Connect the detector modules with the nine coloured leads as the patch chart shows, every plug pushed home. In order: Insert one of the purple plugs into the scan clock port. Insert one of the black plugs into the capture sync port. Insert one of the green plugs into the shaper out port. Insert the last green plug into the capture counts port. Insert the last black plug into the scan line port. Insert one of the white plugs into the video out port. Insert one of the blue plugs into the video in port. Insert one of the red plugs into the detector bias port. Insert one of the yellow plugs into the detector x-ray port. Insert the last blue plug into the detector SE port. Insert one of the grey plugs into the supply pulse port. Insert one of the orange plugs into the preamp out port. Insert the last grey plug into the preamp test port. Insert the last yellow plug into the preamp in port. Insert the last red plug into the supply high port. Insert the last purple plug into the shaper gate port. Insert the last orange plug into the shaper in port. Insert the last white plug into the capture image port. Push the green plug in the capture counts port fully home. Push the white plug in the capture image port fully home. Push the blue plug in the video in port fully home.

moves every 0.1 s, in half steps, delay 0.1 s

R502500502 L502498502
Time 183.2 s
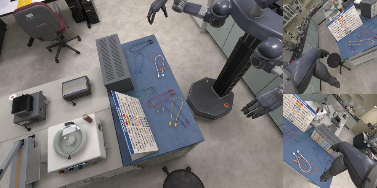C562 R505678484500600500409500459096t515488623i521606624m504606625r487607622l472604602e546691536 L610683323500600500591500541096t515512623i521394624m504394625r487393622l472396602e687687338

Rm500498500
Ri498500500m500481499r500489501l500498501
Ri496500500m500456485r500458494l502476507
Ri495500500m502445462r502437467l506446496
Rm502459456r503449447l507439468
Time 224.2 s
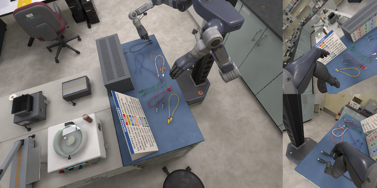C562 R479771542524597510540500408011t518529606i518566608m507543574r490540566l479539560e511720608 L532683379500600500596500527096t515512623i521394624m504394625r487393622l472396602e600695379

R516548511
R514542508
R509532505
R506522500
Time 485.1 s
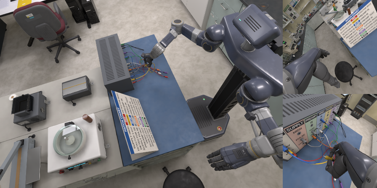C562 R477751446485595472458520589000t518535606i521556608m507545562r490543556l478542551e540711500 L562683270500600500596500527096t515512623i521394624m504394625r487393622l472396602e630695269

R431498547499518502500t502511494i500489493
R450498531499508502500t502513493i502487492
R470498518t502515492i502486491
R485498508t502514493
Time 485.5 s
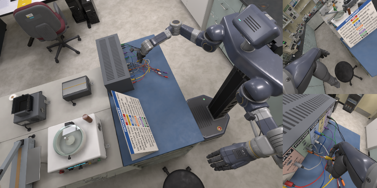C562 R462752457482594473473522594000t518535606i521556608m507545562r489543555l478542551e537710497 L562683270500600500596500527096t515512623i521394624m504394625r487393622l472396602e630695269

Rt502509496i500491495
Rt502508496i501492495
hold
hold
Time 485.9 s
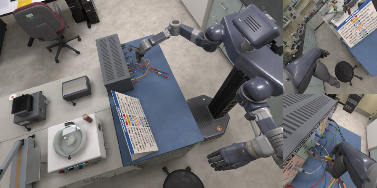C562 R460751458481594473472521594001t518535606i519556608m507545562r489543555l478542551e536710496 L562683270500600500596500527096t515512623i521394624m504394625r487393622l472396602e630695269

R488498497501502498500
R471498492
R458498488501500496500
R454498487501500496500
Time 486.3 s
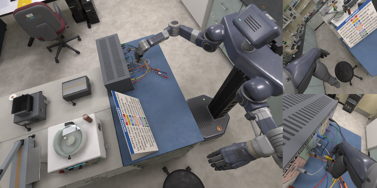C562 R457751457482595473473521594001t518535606i519556608m507545562r489543555l478542551e534709494 L562683270500600500596500527096t515512623i521394624m504394625r487393622l472396602e630695269

R460498489501500496500t501510496i502491495e473488463
R473498492t501509496e477484471
R488498497e491492487
hold
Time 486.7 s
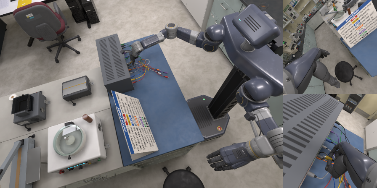C562 R448751454485595474474522594001t518535606i520556608m507545562r489543555l478542551e528707486 L562683270500600500596500527096t515512623i521394624m504394625r487393622l472396602e630695269

hold
hold
hold
R492500500501504496500
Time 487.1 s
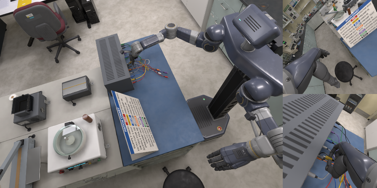C562 R448751454485595474474521594001t518535606i520556608m507545562r489543555l478542551e528707486 L562683270500600500596500527096t515512623i521394624m504394625r487393622l472396602e630695269

R486498498502508494500
R485498496501506496500
R488498497
R490498497
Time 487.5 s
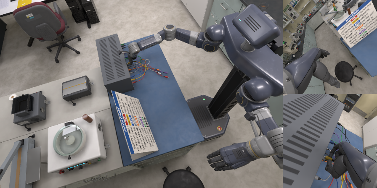C562 R444751454487596475478521595001t518535606i520556608m507545562r489543555l478542551e525706481 L562683270500600500596500527096t515512623i521394624m504394625r487393622l472396602e630695269

R492498500
R492500498
R491500493t501510495i501490494
R490500491t501512494i501488493
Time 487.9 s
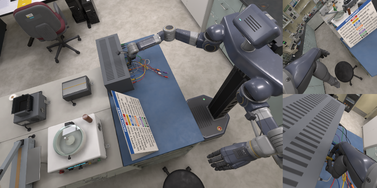C562 R443751453487596476478521595001t517535606i520556608m507545562r489543555l478542551e524705479 L563683270500600500596500527096t515512623i521394624m504394625r487393622l472396602e630695269

R490498491t502513493i501487492
R489498489t502515492i501485491
R487500488t503516491i502484490
R486500490t503518490i503482488
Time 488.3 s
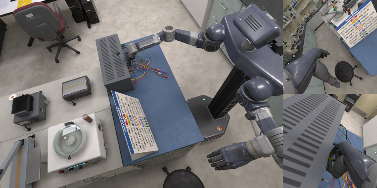C562 R442751453487596476479521595000t516536605i519556608m507545562r489543555l478542551e523705477 L563682270500600500596500527096t515512623i521394624m504394625r487393622l472396602e630695269

R486500490t504518490
R486500490
hold
hold
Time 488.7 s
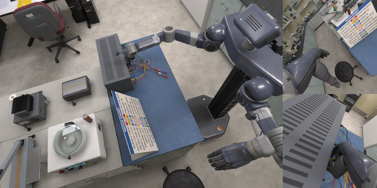C562 R441751452486596476479521595000t515536605i519556608m507545562r489543555l478542551e522705476 L563682270500600500596500527096t515512623i521394624m504394625r487393622l472396602e630695269

hold
hold
R502500499
R512500503
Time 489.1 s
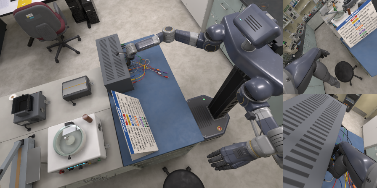C562 R440751452486596476479521595000t515536605i519556608m507545562r489543555l478542551e522705475 L562682270500600500596500527096t515512623i521394624m504394625r487393622l472396602e630695269

R512500503
Rt503516491i503484490
Rt503517490i503483489
Rt503518489i504482488
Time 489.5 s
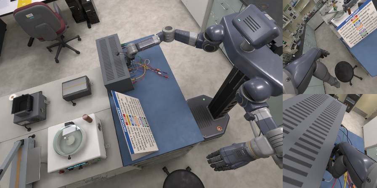C562 R441751452486596475478521595000t517536606i519556608m507545562r489543555l478542551e523706478 L562683270500600500596500527096t515512623i521394624m504394625r487393622l472396602e630695269

Rt503518490r500500501
Rt502512494i502488492m500499503l500499501
Rt501502499i501500497m500498507r500498506l501498505
Rt500494502i499509500m500500508r500497508l500499505
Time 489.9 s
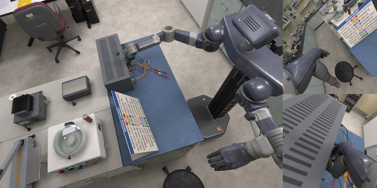C562 R441751452487596475478521595000t518536606i519556608m507544564r490543556l478541551e523706478 L562683270500600500596500527096t515512623i521394624m504394625r487393622l472396602e630695269

Rt499493502i498510500m500500509r500498507l501498507
Rt499492502i498509501r500499505
Rt500496499i498506500
Rt500499499
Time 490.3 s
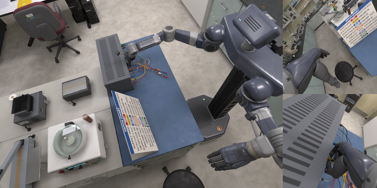C562 R442751453487596475478521595012t517528608i518566608m507544574r490540565l479539559e523706478 L562683270500600500596500527096t515512623i521394624m504394625r487393622l472396602e630695269

R501498502
R507492504
R513482504
R526470505500496500500i500498501
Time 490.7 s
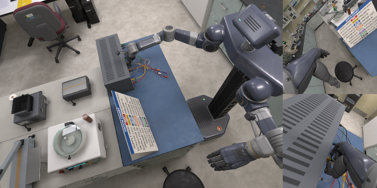C562 R443750453487596476478521595013t517528607i517569607m507544574r490540566l479539559e523705479 L562683270500600500596500527096t515512623i521394624m504394625r487393622l472396602e630695269

R538464505502488501500i500497500e519482535
R550466500502472501500
R556472493502458501500
R557482491503444503500
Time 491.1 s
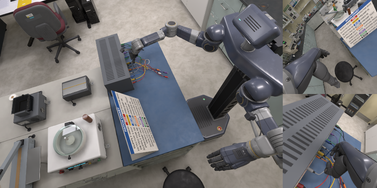C562 R451743453490596475464520591012t517528607i517566608m507544574r490540566l479539559e528703486 L562683270500600500596500527096t515512623i521394624m504394625r487393622l472396602e630695269

R557490489503434505500e548506557
R556496487503432505500
R554500486501432504500
R554510486501430504500e556528545
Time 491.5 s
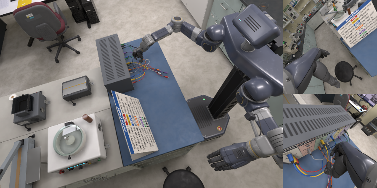C562 R464741450499597475424515563012t517528607i517566608m507544574r490540566l479539559e539704499 L562683270500600500596500527096t515512623i521394624m504394625r487393622l472396602e630695269

R554518486500430506500e558534539
R554526486498430506500e557540533
R554532486498430506500e555542526
R556536487498432506500e553546519
